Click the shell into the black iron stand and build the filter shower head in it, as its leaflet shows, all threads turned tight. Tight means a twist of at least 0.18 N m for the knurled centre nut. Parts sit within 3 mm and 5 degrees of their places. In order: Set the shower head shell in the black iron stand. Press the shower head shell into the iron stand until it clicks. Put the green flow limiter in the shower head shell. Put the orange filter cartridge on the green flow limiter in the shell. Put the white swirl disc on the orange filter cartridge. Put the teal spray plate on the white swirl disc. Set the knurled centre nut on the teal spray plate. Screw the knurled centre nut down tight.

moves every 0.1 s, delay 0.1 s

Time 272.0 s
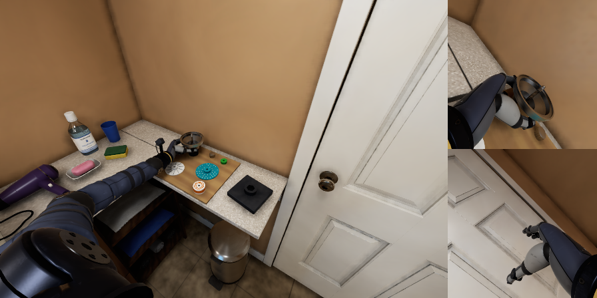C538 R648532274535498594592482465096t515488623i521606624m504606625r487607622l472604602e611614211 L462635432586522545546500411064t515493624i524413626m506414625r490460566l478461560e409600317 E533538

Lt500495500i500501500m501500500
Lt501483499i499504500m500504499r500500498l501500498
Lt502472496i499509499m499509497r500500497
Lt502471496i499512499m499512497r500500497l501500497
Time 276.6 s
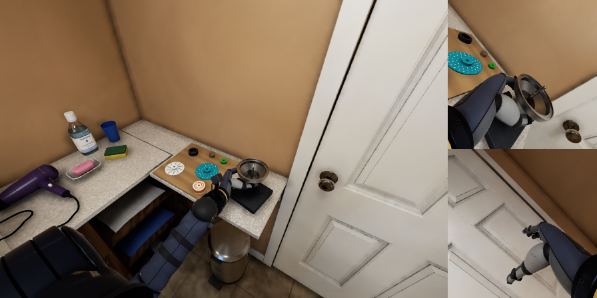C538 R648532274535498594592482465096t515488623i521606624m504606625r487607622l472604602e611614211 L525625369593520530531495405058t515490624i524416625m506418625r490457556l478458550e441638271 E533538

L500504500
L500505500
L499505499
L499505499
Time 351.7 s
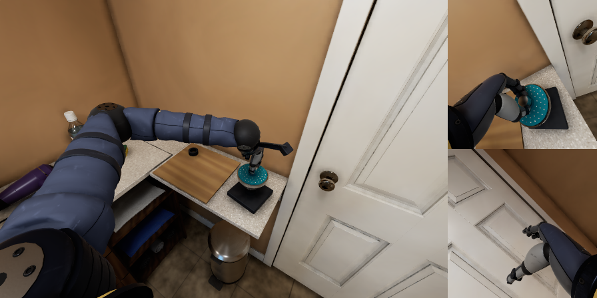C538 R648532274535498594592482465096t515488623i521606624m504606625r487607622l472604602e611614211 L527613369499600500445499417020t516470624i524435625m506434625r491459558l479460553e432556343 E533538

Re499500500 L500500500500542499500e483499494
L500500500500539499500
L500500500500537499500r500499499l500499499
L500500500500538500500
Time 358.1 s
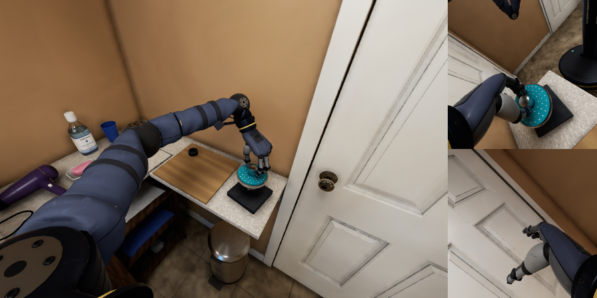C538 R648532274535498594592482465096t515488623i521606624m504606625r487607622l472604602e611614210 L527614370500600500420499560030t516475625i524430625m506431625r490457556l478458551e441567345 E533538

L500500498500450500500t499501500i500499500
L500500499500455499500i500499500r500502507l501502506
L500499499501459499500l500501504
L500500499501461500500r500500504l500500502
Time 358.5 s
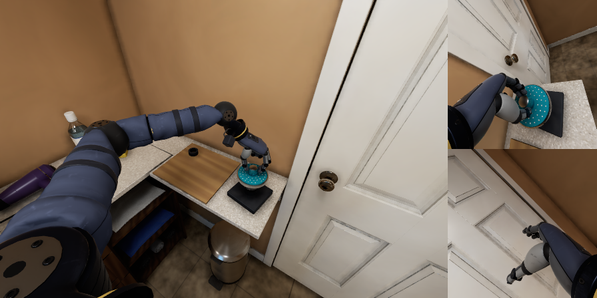C538 R648532274535498594592482465096t515488623i521606624m504606625r487607622l472604602e611614211 L527613370500600500400500492031t515476625i524430625m506430625r490459562l479460556e428564342 E533538

L501500499500461500500r500500502l500500502
L501500500500460500500r500500502l501501502
L501500500500457500500l501501503
L500500500500454500500r500500501
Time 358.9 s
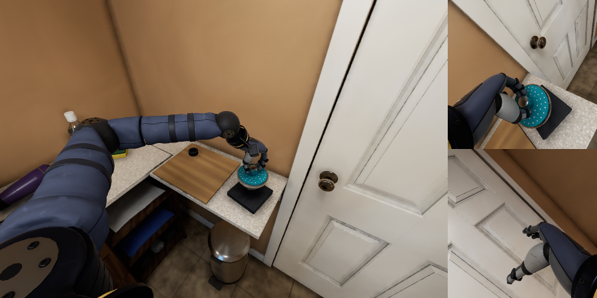C538 R648532274535498594592482465096t515488623i521606624m504606625r487607622l472604602e611614211 L527613369499600500422499438031t515476625i524430625m506430625r490460565l479461558e429563342 E533538

L500500500500450500500
L501499500500446500500e540503510
L501499500500443500500
L501500500500442501500e553502507
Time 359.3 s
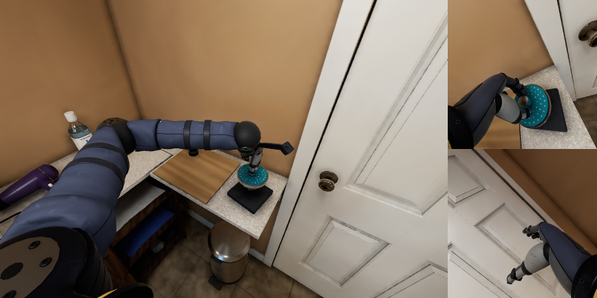C538 R648532274535498594592482465096t515488623i521606624m504606625r487607622l472604602e611614210 L527614369501600499487499401031t515476625i524430625m506430625r490459566l479461560e445566346 E533538

L500501499500447502500t500494500i500504500m500505500e552495504
L500500499500457502500e540483502
L499500499499471501500i500504500m500505500e527481501
Re500501501 L499499499499486501500i501500500m500501500
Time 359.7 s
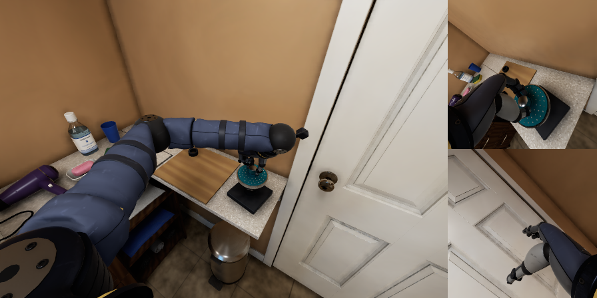C538 R648532274535498594592483465096t515488623i521606624m504606625r487607622l472604602e611614211 L527613369501600500555500416023t515472625i524433625m506433626r490459566l479461560e461560347 E533538

Lt500494498i500502499m500503498r500500499l500499499
Lt501488496i499504498m500506497r500500497l500500497
L500500499500500500500t501486496i499505499m499507497l501500497
Lr500500497l501500497
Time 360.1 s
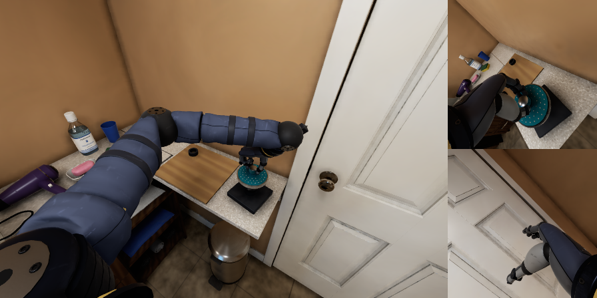C538 R648532274535498594592482465096t515488623i521606624m504606625r487607622l472604602e611614211 L527614369500600500561500421021t516470624i524435624m507434625r490459564l479461558e463559347 E533538

Lt500490497r500500497l501499497
L499499500
L499499500500502500500r500500497l500500498
L500499500500512500500l500500498e491493502
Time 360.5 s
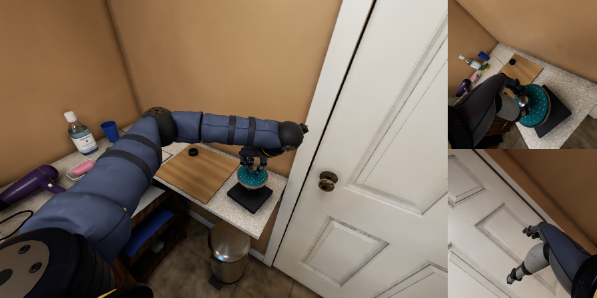C538 R648532274535498594592482465096t515488623i521606624m504606625r487607622l472604602e610614211 L527614369500600500561500421020t515470624i524435625m506434625r490460561l479460555e463559347 E533538

L499500499500525500500r500499497l500500498e479488501
L499499499500539500500t500492498i500503499m501505499l500499498
L499500499499551500500r499499498
L498500500499556500500t499490497i499504499m500506498r499499498
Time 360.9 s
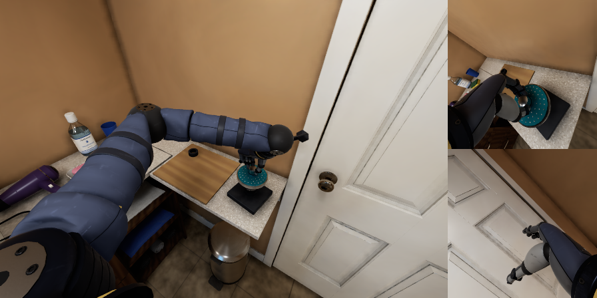C538 R648533274535498594592482465096t515488623i521606624m504606625r487607622l472604602e610615210 L527614369499600500520500402020t516470624i524435625m506434625r491459557l479460552e449557347 E533538

L499500500500557499500t499488497l500499499
L499500500500553499500i499505499m500507498r500499499
L498500500500549499500r500499499
L499500500500545499500
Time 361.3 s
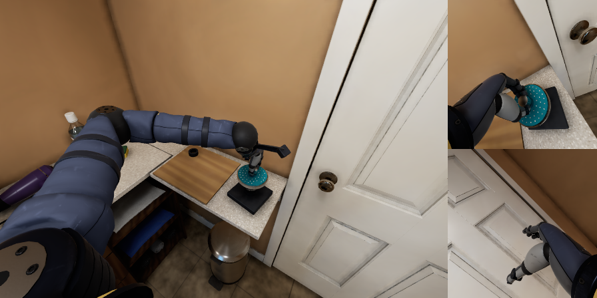C538 R648533274535498594592482465096t515488623i521606624m504606625r487607622l472604602e610615210 L527614369499600500449499414020t516470624i523435625m506434625r490458556l478459551e434557344 E533538

L499500500499540499500
Re501500500 L499500500499537499500e493498497
L499500501500537499500
L500500501500538500500
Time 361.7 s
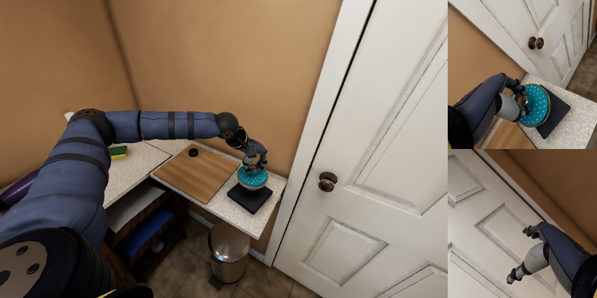C538 R648533274535498594592482465096t515488623i521606624m504606625r487607622l472604602e610615210 L527614369499600500406500466020t516470624i524435625m506434625r490457556l478459551e427557342 E533538

L500500501499538500500e512516504
L500500501499541500500e521527506
L500500501499547500500
L500500501499552500500
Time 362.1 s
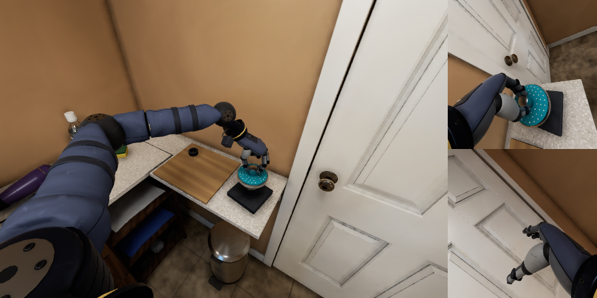C538 R648532274535498594592482465096t515488623i521606624m504606625r487607622l472604602e611614211 L527614369500600501403499526020t516470624i524435625m506434625r490457556l478459551e436565344 E533538

L500500501500556501500
L500500500500554501500t499492498i500503499m500505498
L501500500499545501500t500498500i500501500m500501500
L501500500499529501500t500501500i500499500m500499500
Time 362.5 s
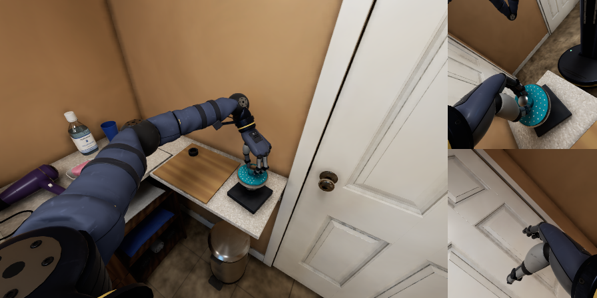C538 R648532274535498594592483465096t515488623i521606624m504606625r487607622l472604602e611614211 L526614370501600501450500587020t516470624i524435625m507434625r490457556l478459551e457567347 E533538

L500500499500501501500t500502500i500497500m500497500
L500500499500475501500t499503500i500496500m500496500
L499500500500457500500t499503500i500496500e455501498
L498500500500448500500i500499500m500498500
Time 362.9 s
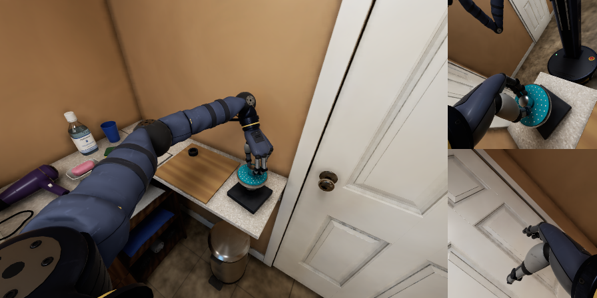C538 R648532274535498594592483465096t515488623i521606624m504606625r487607622l472604602e610614211 L527614370500600501442499581027t516474625i524431625m507431625r490457556l478459551e449567346 E533538

L499499499500446500500t499502500r500502502l500501502
L500499499500448499500t499502500i499500500r500502506l500502505
L501500499500452499500i500499500r500501505l500501504e466491491
L501500499500456499500r500500503
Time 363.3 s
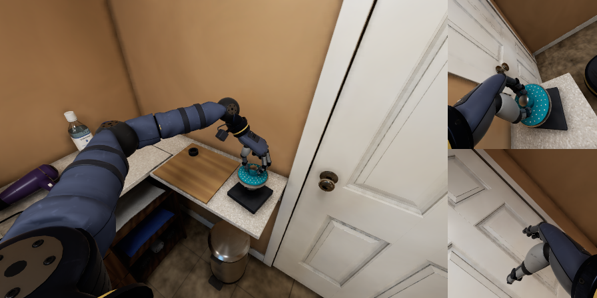C538 R648532274535498594592482465096t515488623i521606624m504606625r487607622l472604602e611614211 L527614370499600500401499516031t515476625i523431625m507429625r490459560l478460554e431565343 E533538

L500499499500459499500r500500502l500500502
L500500499500461500500r500500502
L500500500500461500500r500500502
L501500500500459500500r500500502l501500502
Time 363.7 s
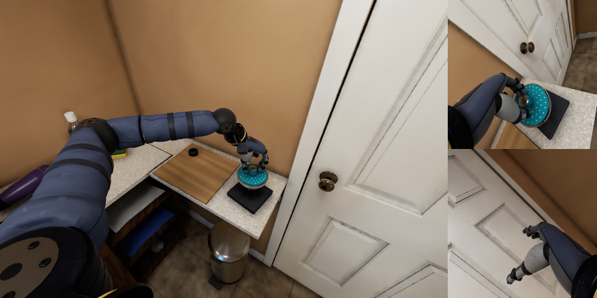C538 R648532274535498594592482465096t515488623i521606624m504606625r487607622l472604602e611614210 L527614370499600500410499457032t515477625i524430625m507429625r490459563l478460557e427563342 E533538

L501500499500456500500r500500502
L501500499500453500500r500500502
L501500500500449500500r500500502l500500501
L501500501500445500500
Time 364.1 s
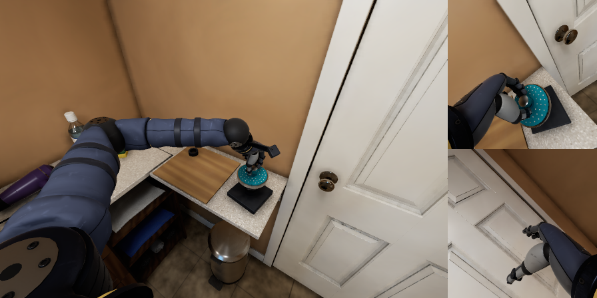C538 R648532274535498594592482465096t515488623i521606624m504606625r487607622l472604602e611614211 L527614369500600499456499410032t515477625i524430625m507429625r490459565l479460558e437564345 E533538

L501500500500443501500e552503509
L501501499500443502500t500496500i500503500m500504500l501501501e554499506
L500500499500452502500t500494500i500504500m500505500e546490503
L500500499500464502500t500494500i500504500m500505500e533481501
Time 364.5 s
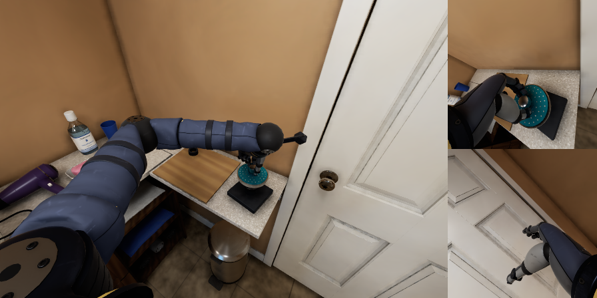C538 R648532274535498594592482465096t515488623i521606624m504606625r487607622l472604602e611614211 L527613369501600500537499407028t515475625i524431625m507431626r490459566l479461559e457563347 E533538

L499499500500479501500i500504500m500504500
Lt500497499i499500500m500502499
Lt501492498i499502500m500504498r500500498l500499498
Lt501488496i499504499m499506497r500500497l500500497
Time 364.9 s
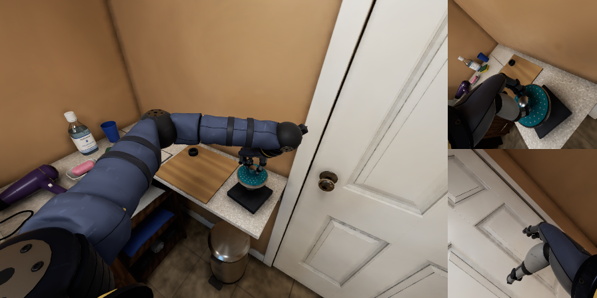C538 R648532274535498594592482465096t515488623i521606624m504606625r487607622l472604602e611614211 L527614369500600500559500420023t515472625i524434625m507434626r490459566l479461560e462561347 E533538

Lt501485495i499506498m499507497
Lt502478492i499509497m499511496r500500497l501500497
L499499500500501500500t502477492i499510497m500511496r500500497e501496500
L499499500500511500500t502481494i499508498m500509497l501499498e492486501
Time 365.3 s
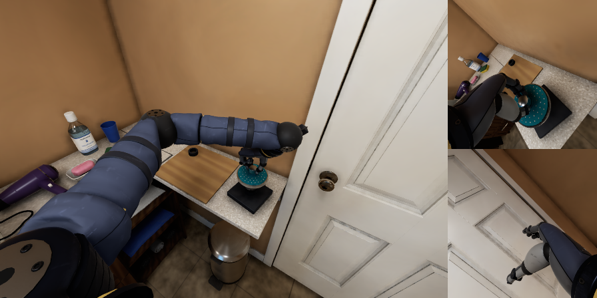C538 R648532274535498594592483465096t515488623i521606624m504606625r487607622l472604602e610614210 L527614369500600500559500419019t515470624i523435625m506435625r490460562l479461556e462560347 E533538

L499499500500525500500r500500497l500500498e480484501
L499499500500540500500t502479492i499508497m500510496l500500498
L500499500499552499500t502476491i499510497m500511496r500499497l500500498
L500499500499557499500t502473489i498512496m500512495l500499498
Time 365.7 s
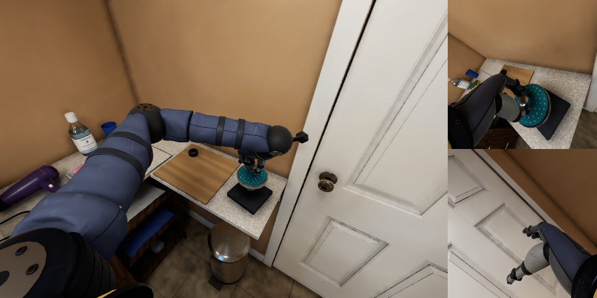C538 R648533274535498594592483465096t515488623i521606624m504606625r487607622l472604602e610615210 L527615369499600500518500402019t516469624i524435625m506435625r490460559l479461553e448557347 E533538

L500499500500557499500t502472489m500513494r500499498
L500499500500554499500r499499498l500499499
L501499500500549499500l500499499
Re501500500 L501499500500545499500e479497493
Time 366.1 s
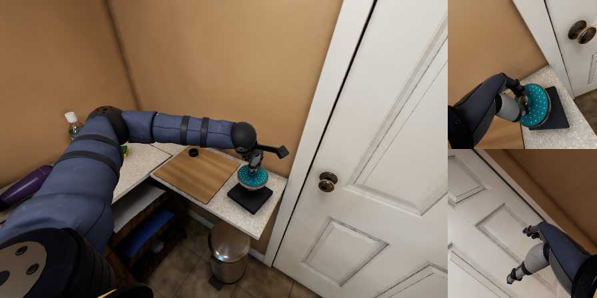C538 R648533274535498594592482465096t515488623i521606624m504606625r487607622l472604602e610615210 L527615369499600500440499420019t516469624i523435625m506435625r490458557l479459552e431558343 E533538

L501499500500541499500
L501499500500538499500
L501499500500538500500
L501499500500539500500
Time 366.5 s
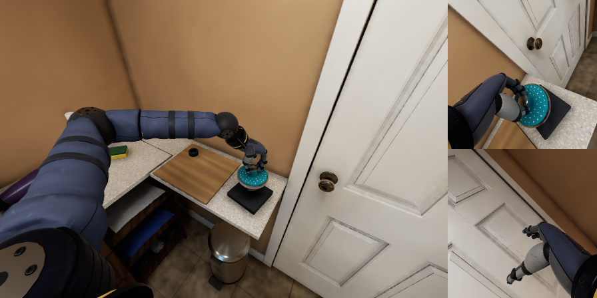C538 R648533274535498594592482465096t515488623i521606624m504606625r487607622l472604602e610615210 L527615369500600500405500469019t516469624i523436625m506435625r490458556l478459551e428558342 E533538

L501499499500539500500e513506505
L501499499500541500500
L502499499500546500500
L502499499499552500500t500472488i499512496m499512495r500499499e544507510
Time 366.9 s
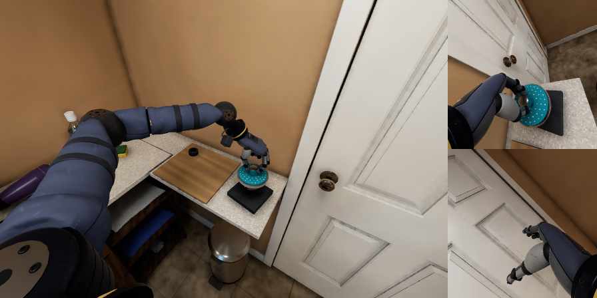C538 R648532274535498594592482465096t515488623i521606624m504606625r487607622l472604602e611614210 L527614369500600501404499528019t517470624i523436625m506436624r490458556l478459551e436561345 E533538

L501499498499556500500
L501498498500555501500
L501498497500547501500t496473489r500499500
L501498497500535501500
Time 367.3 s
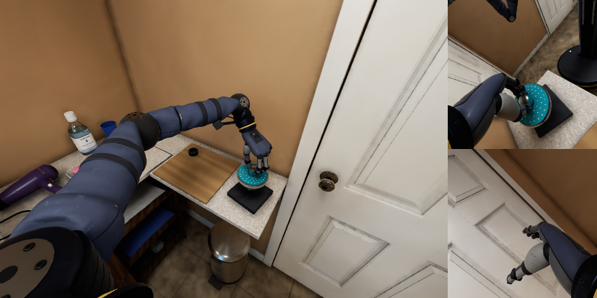C538 R648532274535498594592482465096t515488623i521606624m504606625r487607622l472604602e611614210 L527614369501600500452500588018t521469624i524435625m505437624r490457556l478459551e458563347 E533538

L500498497500519501500t491473488m501509496
L499498497500507501500
Lt489472488
hold
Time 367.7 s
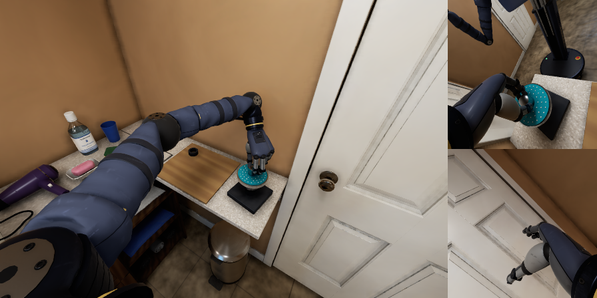C538 R648532274535498594592482465096t515488623i521606624m504606625r487607622l472604602e611614210 L527614369501600500474500596017t523469624i523435625m505438624r490457556l478459551e463563347 E533538

Lt488473488
L500498498
Lt487473488e504495501
hold
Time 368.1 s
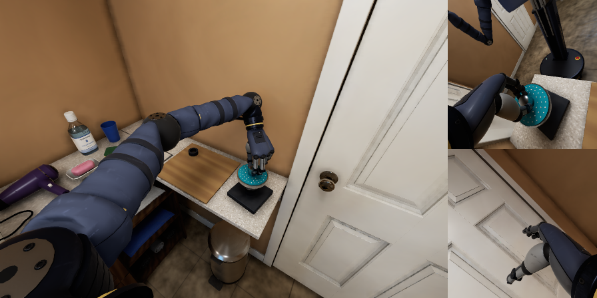C538 R648532274535498594592482465096t515488623i521606624m504606625r487607622l472604602e611614210 L527614370501600500474501596018t521469624i524435625m506437624r490457556l478459551e463562347 E533538

hold
Lt491480493i499509498m500507498
Lt497494498i500503499m500502499
Lt500501500i500499500m500499500
Lt500502500i500498500m500498500
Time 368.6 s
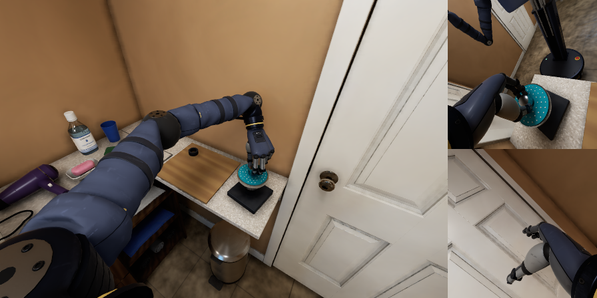C538 R648532274535498594592482465096t515488623i521606624m504606625r487607622l472604602e611614210 L527614369501600500474501597020t522471624i524434625m505436625r490457556l478459551e463561347 E533538

Lt499503500i500496500m500496500
Lt498504500i500495500m500495500
Lt495506500m500494500r500500503l501502503
Lt493506500r500502506l500502505
